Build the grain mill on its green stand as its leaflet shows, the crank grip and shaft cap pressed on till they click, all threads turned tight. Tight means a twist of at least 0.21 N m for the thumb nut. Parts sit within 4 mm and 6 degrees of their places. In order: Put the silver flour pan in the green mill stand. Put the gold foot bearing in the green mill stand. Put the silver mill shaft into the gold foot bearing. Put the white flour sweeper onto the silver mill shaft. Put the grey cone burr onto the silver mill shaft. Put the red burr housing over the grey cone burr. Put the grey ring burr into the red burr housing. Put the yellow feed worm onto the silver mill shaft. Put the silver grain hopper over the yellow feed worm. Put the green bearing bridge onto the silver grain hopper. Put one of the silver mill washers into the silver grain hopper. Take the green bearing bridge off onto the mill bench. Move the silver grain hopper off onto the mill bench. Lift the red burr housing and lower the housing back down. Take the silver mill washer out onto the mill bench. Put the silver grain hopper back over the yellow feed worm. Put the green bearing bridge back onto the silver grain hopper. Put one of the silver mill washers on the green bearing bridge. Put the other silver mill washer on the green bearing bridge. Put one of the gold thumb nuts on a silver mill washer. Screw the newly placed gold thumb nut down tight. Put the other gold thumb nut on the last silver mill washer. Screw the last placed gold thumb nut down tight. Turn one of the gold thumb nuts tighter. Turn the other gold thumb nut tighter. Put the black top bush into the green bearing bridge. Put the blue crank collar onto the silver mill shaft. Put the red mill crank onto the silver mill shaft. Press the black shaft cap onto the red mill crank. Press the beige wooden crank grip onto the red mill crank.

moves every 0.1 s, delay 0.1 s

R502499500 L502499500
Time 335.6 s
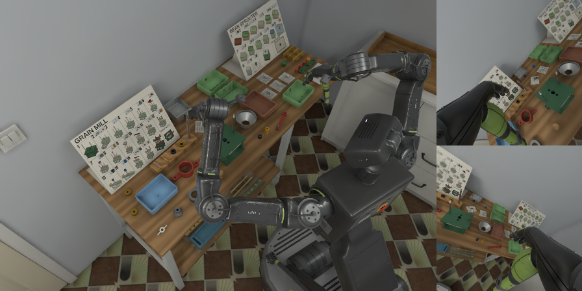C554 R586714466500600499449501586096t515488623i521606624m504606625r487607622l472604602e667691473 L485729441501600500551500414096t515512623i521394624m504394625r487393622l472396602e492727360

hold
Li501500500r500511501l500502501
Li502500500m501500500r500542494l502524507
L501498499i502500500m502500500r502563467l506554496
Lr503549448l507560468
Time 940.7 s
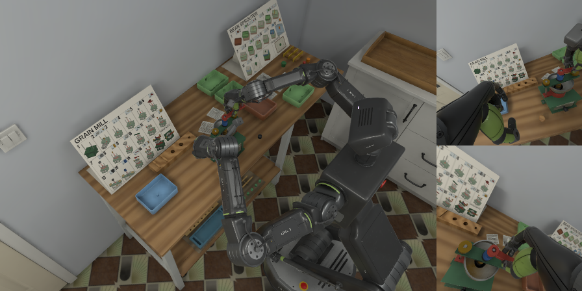C554 R509760482494600496438499579010t514531625i524556626m506557625r490543556l478542551e600718496 L489742420515596522584499446023t516479607i517427607m507457574r490460566l479461560e518725327

hold
hold
hold
hold
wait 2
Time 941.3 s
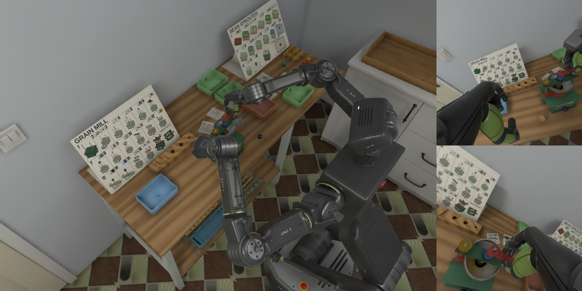C554 R509762482494600496438499579010t514531625i524556626m506557625r490543556l478542551e599718496 L489742420515596522584499446023t516479607i517427607m507457574r490460566l479461560e518725327

hold
R502501499
R502503499500500501500
hold
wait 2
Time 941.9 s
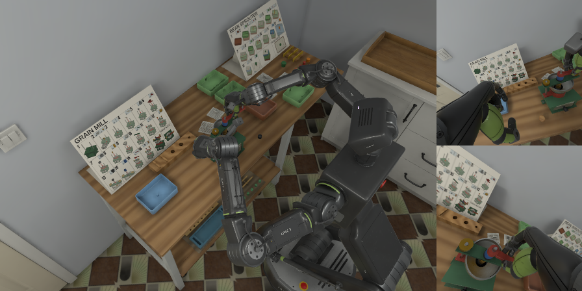C554 R510763482493600496438499579010t514531625i524556626m506557625r490543556l478542551e600719497 L489742420515596522584499446023t516479607i517427607m507457574r490460566l479461560e518725327

R501498501500496500500
R500498502500493500500
R499499503500492500500
R500499502500492500500
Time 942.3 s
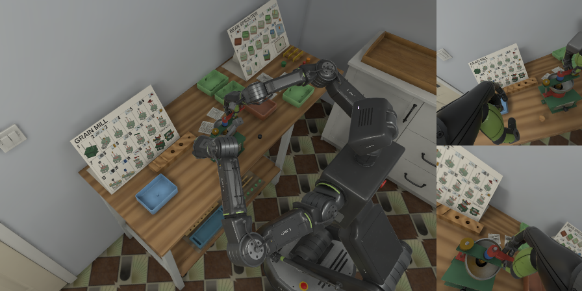C554 R509763482494600496435499576010t514531625i524556626m506557625r490543556l478542551e600719498 L489742420515596522584499446023t516479607i517427607m507457574r490460566l479461560e518725327

hold
R501498500500498501500
Rt502521493i498488495m500491496
hold
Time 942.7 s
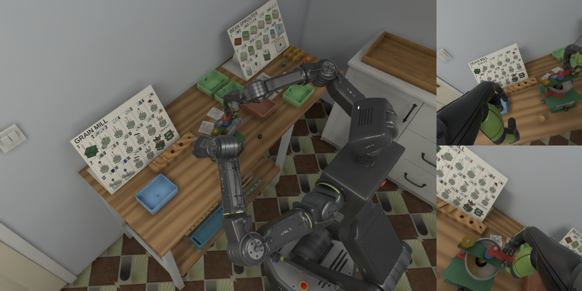C554 R509763483494600495429499570010t514531625i524556626m506557625r490543556l478542551e601720499 L489742420515596522584499446023t516479607i517427607m507457574r490460566l479461560e518725327

R502499500
hold
Rt502516495i497491497m499493497
Rt501506499i499497499m500498499
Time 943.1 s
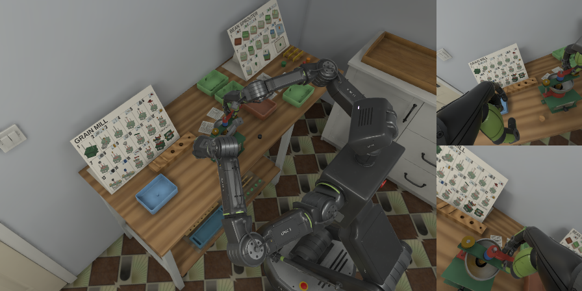C554 R509763483493600495429499570010t514531625i525556626m507558625r490543556l478542551e601720499 L489742420515596522584499446023t516479607i517427607m507457574r490460566l479461560e518725326

Rt500499500i500501500m500501500
Rt500497500i501503500m500503500
Rt500495500i500505500m500505500
Rt501493499i501512499m500508500r500498503l501498503
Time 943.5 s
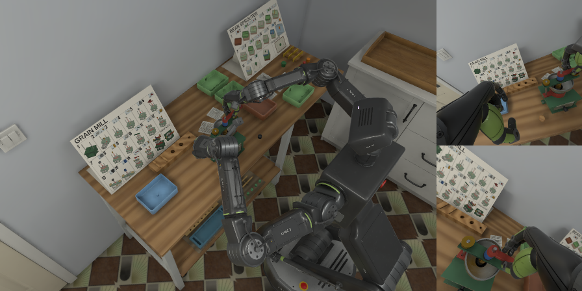C554 R509763483493600495429499570014t514529625i524558626m507559625r490543556l478542551e601720499 L489742420515596522584499446023t516479607i517427607m507457574r490460566l479461560e518725326

Rt501496499i499509499m499506500l500499503
Rt501500500i499505500r500498507l500498505
Rt500502500r500500504l500499503
Ri500499500r500500503
